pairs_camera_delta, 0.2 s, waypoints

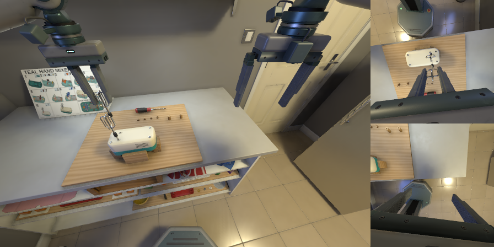R 225 -65 370, 0 73 69, 100 0 0, 128. L -286 -81 422, 0 73 69, -98 14 -15, 34. Base. Camera 1401, 0 -73 -69

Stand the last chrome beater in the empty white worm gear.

R: position x=+0 y=+0 z=+0 rotation rx=+0.1 ry=+0.0 rz=+0.0 | L: position x=+1 y=+10 z=+10 grip=-10 | base forward=+0 left=+0 turn_left=+0.0
